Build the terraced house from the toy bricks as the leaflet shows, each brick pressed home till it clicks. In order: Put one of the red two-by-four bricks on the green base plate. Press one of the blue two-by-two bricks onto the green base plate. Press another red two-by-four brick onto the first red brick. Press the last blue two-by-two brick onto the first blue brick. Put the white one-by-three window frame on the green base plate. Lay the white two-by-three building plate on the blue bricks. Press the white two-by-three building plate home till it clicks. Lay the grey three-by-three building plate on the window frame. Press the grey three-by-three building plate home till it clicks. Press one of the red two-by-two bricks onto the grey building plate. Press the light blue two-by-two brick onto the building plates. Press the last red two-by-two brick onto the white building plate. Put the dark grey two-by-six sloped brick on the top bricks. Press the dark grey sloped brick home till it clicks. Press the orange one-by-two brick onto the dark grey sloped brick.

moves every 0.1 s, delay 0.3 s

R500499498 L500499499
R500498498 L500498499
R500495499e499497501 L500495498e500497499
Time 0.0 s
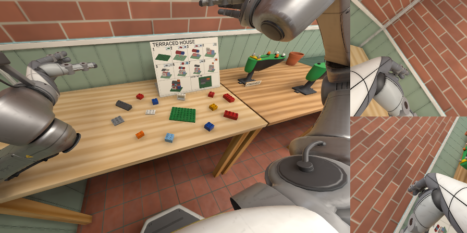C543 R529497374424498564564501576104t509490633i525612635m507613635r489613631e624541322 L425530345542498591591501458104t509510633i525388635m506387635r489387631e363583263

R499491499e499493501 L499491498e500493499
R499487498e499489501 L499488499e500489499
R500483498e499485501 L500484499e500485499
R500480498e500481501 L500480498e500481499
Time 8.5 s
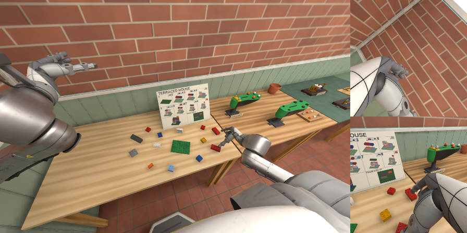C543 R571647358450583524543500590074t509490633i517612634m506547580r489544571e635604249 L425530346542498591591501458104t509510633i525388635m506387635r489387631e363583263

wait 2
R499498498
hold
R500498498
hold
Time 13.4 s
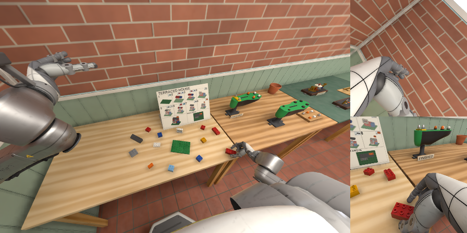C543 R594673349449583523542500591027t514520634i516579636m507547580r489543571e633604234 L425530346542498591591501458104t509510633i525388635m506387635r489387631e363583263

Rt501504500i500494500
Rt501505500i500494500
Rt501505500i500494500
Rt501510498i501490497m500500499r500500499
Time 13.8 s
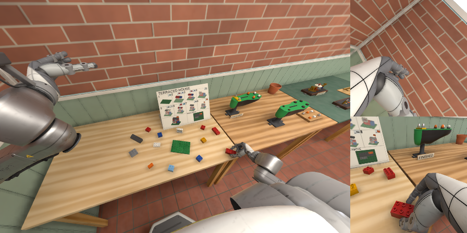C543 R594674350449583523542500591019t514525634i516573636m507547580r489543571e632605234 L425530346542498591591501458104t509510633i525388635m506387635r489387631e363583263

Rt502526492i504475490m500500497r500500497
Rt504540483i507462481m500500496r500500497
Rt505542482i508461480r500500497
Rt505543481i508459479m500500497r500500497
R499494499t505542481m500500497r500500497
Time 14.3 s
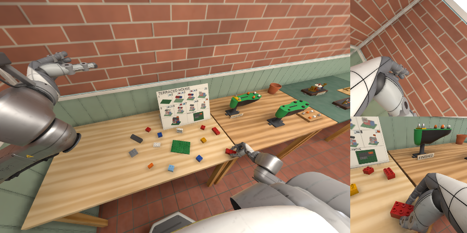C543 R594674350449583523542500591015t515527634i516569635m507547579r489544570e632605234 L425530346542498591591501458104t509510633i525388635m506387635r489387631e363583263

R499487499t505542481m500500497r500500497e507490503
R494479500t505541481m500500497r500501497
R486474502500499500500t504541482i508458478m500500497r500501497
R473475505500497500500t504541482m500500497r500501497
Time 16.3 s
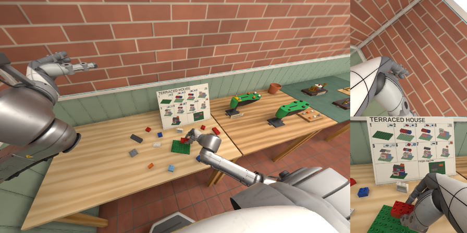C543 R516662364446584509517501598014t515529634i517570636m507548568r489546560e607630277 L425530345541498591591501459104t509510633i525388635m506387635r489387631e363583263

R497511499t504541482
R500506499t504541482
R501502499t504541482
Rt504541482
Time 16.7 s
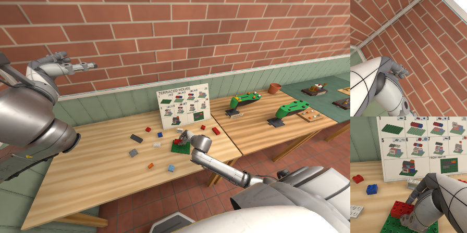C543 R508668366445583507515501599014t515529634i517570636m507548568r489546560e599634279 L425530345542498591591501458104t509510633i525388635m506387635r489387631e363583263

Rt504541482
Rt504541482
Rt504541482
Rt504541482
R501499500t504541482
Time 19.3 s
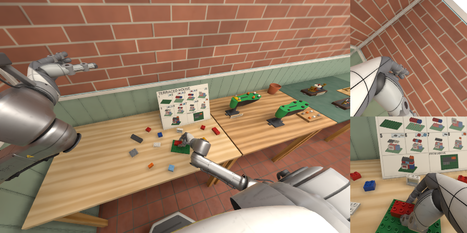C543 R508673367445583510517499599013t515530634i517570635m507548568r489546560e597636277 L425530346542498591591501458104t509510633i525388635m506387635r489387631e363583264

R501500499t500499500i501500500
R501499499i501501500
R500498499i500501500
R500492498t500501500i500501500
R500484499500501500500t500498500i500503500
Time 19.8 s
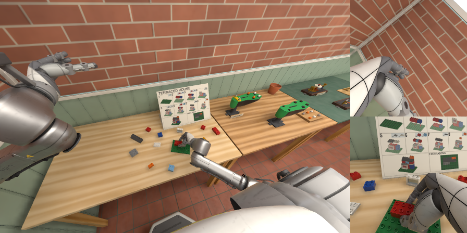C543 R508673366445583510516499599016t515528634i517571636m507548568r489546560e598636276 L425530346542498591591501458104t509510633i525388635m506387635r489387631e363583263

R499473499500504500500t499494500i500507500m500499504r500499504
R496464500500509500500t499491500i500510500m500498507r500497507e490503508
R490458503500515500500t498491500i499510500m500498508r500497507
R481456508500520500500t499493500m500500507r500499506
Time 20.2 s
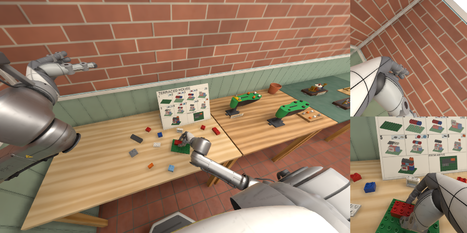C543 R508670366445583510517500599018t515527634i517574636m507548568r489546560e598635277 L425530345542498591591501458104t509510633i525388635m506387635r489387631e363583263

R471464513500524500500m500501505r500500504
R462474518500527500500r500500503e420512526
R457486520500527500500i500501500e421503529
R455497520500527500500m500500501e430494533
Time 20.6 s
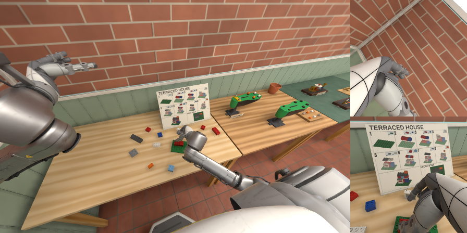C543 R504653368448583521537500593033t513517634i516585636m507546577r489543568e586640281 L425530345542498591591501458104t509510633i525388635m506387635r489387631e363583263

R457508520501527500500e433489528
R461517518501525500500e435487517
R470526513501521500500e446488508
R480531508501517500500e461491503
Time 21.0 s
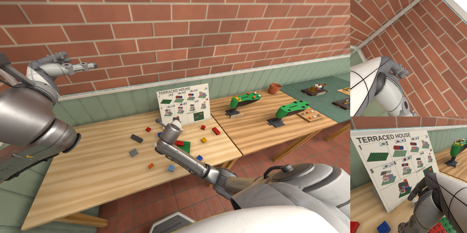C543 R487646377460583540571501570036t513515634i516586636m507547580r489543571e554642293 L425530345541498591591501459104t509510633i525388635m506387635r489387631e364583263

R490530504500513500500e473493501
R496525501500509500500e484495500
R499520500500505501500e493497502
R501513500500502501500e499498504
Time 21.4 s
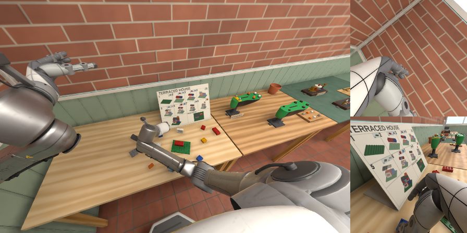C543 R474657384476582552590500543036t513515634i516587636m507547580r489543571e532637297 L425530345541498591591501459104t509510633i525388635m506387635r489387631e364583263

hold
R501501499
hold
hold
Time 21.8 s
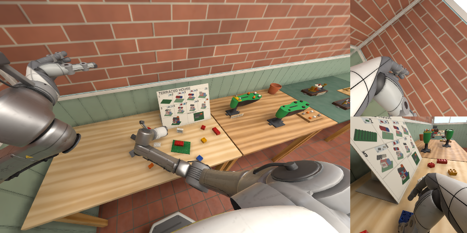C543 R473667385480582554594500534036t513515634i516587636m507547580r489543571e528636297 L425530345542498591591501458104t509510633i525388635m506387635r489387631e364583263

R502503500t500501500i500498500
R501507500t501504500i500495500
R501511500i500495500
R501513499i500494500
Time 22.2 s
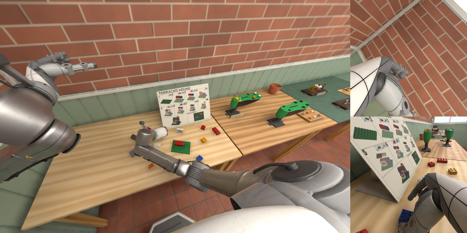C543 R473667385480582554594500535036t513515634i516587636m507547580r489543571e528636297 L425530345542498591591501458104t509510633i525388635m506387635r489387631e364583263

R501511499t500503500i500494500
R501507499i500494500
R501503499t500503500i500494500
Rt501504500i500494500
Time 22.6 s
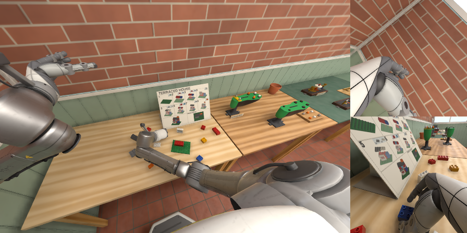C543 R473673385480582554594500534029t513518634i516580636m507547580r489543571e527636296 L425530345542498591591501458104t509510633i525388635m506387635r489387631e364583263

Rt501504500i500494500
Rt501504500i500493499
Rt501504500i501493499
Rt500501500i500498500
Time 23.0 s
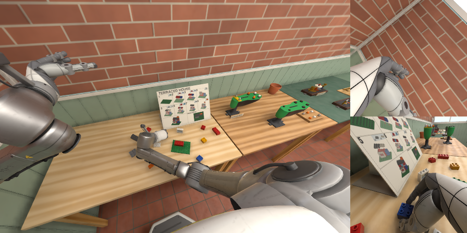C543 R473674385480582554594500535021t514522634i516573636m507547580r489543571e527636296 L425530345542498591591501458104t509510633i525388635m506387635r489387631e364583263

Rt501516496i502485495m500500498r500500499
Rt503532490i505470487m500500496r500500497
Rt505542483i508460479
Rt504541483i507461479m500500497r500500497
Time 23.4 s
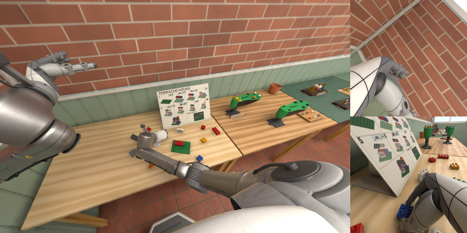C543 R473674385480582554594500535018t514524634i517569636m507547580r489543571e527636296 L425530345542498591591501458104t509510633i525388635m506387635r489387631e364583263

R501498500t505542483i507460479m500500497r500500497
R501491500t505541483m500500497r500500497
R503483499500498500500t505541483m500500497r500500497
R510476496500493500500t505541483i508459478m500500497r500501497
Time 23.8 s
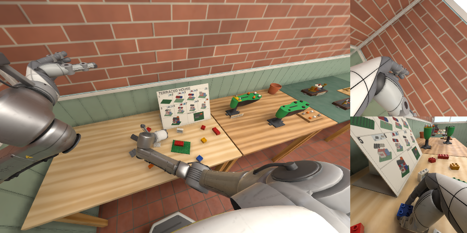C543 R473674385480582554594500535014t515527634i517568635m507547576r489543567e527636296 L425530345542498591591501458104t509510633i525388635m506387635r489387631e364583263

R520472493500488500500t505541483m500500497r500501497e534509499
R532477488500483500500t505541483m500500497e552512495
R540484485500478500500t505541483m500500497r500501498e569510495
R543490484499475501500t505541483m500501498e579504494
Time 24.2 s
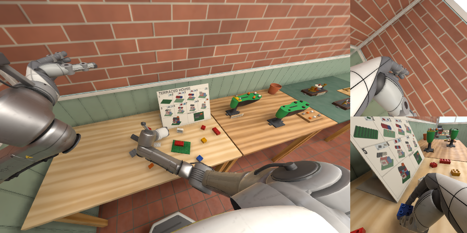C543 R476666384477582552591500541014t515527634i517568635m507548572r489544563e531637296 L425530345542498591591501458104t509510633i525388635m506387635r489387631e364583263

R543495484499474501500t505541483m500501498r500501499e581498491
R543498484500473500500t505541483r500502499e581490489
R542500484500473500500t505541483e580482489
R543502484499474500500t505541483e579473489
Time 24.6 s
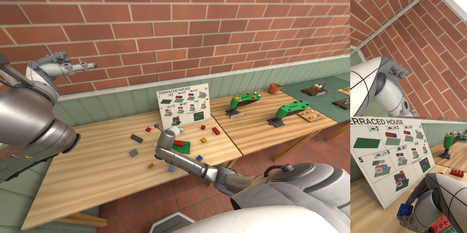C543 R491660377460582540572501569015t515527634i517568635m507548568r489545561e559641293 L425530345542498591591501458104t509510633i525388635m506387635r489387631e363583263

R543504484499475500500t505541483e575466489
R539506485499479501500t505541483e563465489
R533511486499484501500t505541483e548469490
R522516491500490500500t505541483
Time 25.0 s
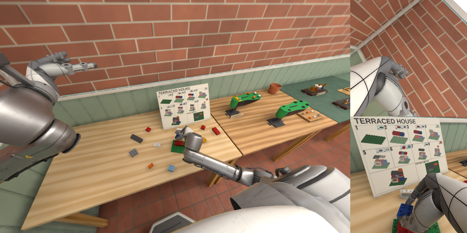C543 R509660370449583522540501592015t515527634i517568635m507549567r489547560e594634288 L425530345542498591591501458104t509510633i525388635m506387635r489387631e363583263

R511519496500494500500t505541483
R504516498t505541483
R501510499t505541483
R500504499t505541483
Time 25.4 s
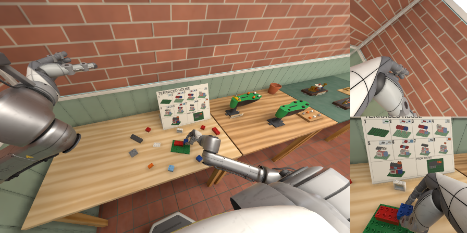C543 R520666365445583510519501598015t515527634i517568635m507549567r489547560e614622283 L425530345542498591591501458104t509510633i525388635m506387635r489387631e363583263

R500501499t505541483
Rt505541483
Rt505541483
Rt505541483
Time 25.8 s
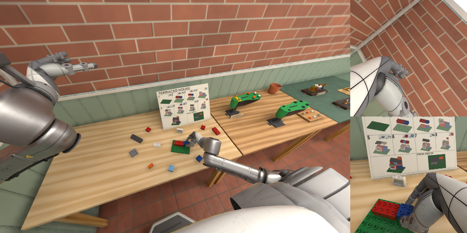C543 R521670364444583509518502598015t515527634i517568635m507549567r489547560e615623281 L425530345542498591591501458104t509510633i525388635m506387635r489387631e363583263

R498500500501499500500t505541483
R497502500501499501500t505541483
R498502500t505541483
R500501499501500500500t505541483
R500501499t505541483
R500503499t505541482
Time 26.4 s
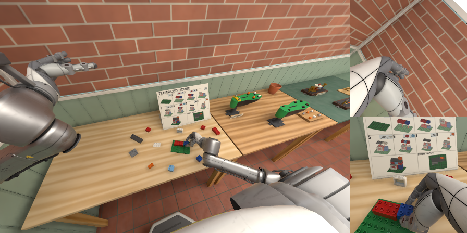C543 R520671365444582509517501598015t515527634i517568635m507549567r489547560e614623281 L425530345542498591591501458104t509510633i525388635m506387635r489387631e363583263

R500504499t505541482
R500505499t505541483
R500508499t505540483
R500511499t505540483
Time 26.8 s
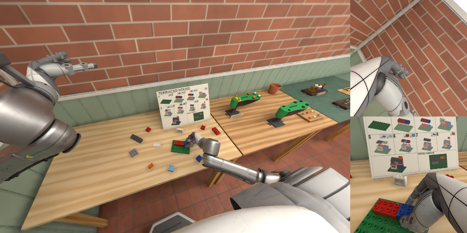C543 R520672365444582509517500599015t515527634i517568635m507549567r489547560e613624280 L425530345542498591591501458104t509510633i525388635m506387635r489387631e363583263

R500511499t505540483
R500511499t505540483
Rt505540483
Rt505541483
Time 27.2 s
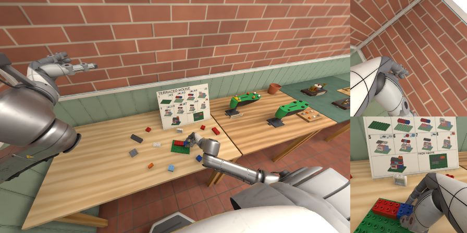C543 R520672366443582510517500599014t515528633i517568635m507549567r489547560e613624281 L425530346542498591591501458104t509510633i525388635m506387635r489387631e363583264

R500510499t505541483
R500505499t505541483
R500500498t505541483
R500497499t505541483
R500495499t505541483
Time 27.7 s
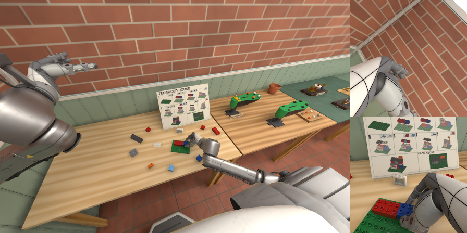C543 R520673366443582510517500599015t515527633i517568635m507549567r489547560e613625281 L425530346542498591591501458104t509510633i525388635m506387635r489387631e363583264

R500494498t505541483e503496505
R500495498t505541483e502496505
Rt505541483
Rt505541483
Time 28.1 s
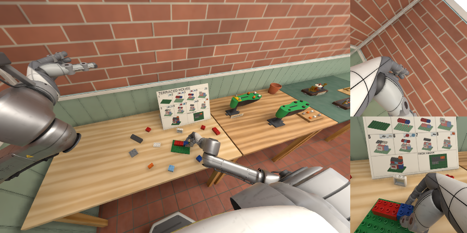C543 R520671365444582509517501598015t515527634i517568635m507549567r489547560e613624280 L425530346542498591591501458104t509510633i525388635m506387635r489387631e363583263

R500499499t505541483
Rt505541483
Rt505541483
R500500499501500500500t505541483
R500502498t505541483
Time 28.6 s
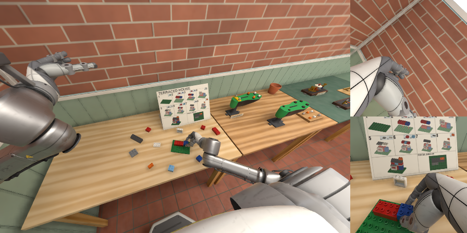C543 R520670365444582509517501599015t515527634i517568635m507549567r489547560e614623281 L425530345542498591591501458104t509510633i525388635m506387635r489387631e363583263

R500502498501501500500t505541483
R500502499t505541483
R500502499t505541483
R500503499t505541483
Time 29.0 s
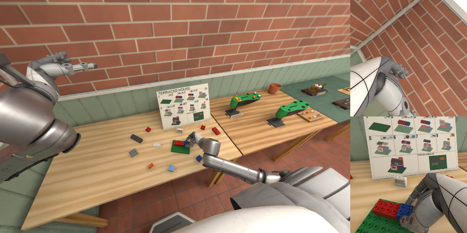C543 R520671365444582510517500598015t515527634i517568635m507549567r489547560e614623280 L425530345542498591591501458104t509510633i525388635m506387635r489387631e363583263

R500504499t505541483
R500504499t505541483
R500507499t505541483
R500510499500500500500t505541483
